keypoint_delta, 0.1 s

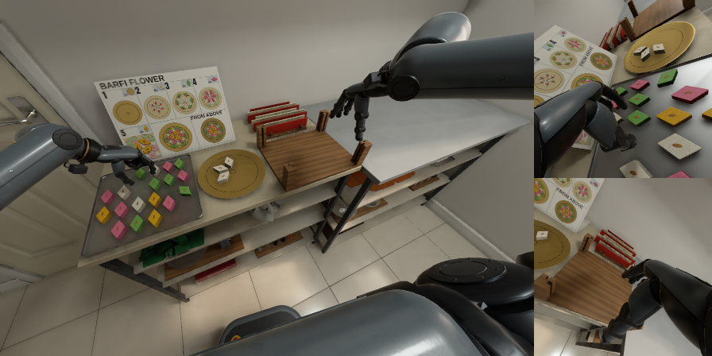R 222 268 442, 0 100 0, -25 0 97, 96, tips 17 -13 122, 29 106 123, 6 107 125, -18 107 121. L -418 434 402, 0 100 0, -59 0 -81, 33, tips 17 -12 123, 26 -79 125, 6 -44 75, -13 -40 66. Camera 497, 0 74 67, 100 0 0

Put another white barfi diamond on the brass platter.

R500500500499500500500500500 L455503480501500492494501507t500501500i500500500m500500500r500500500
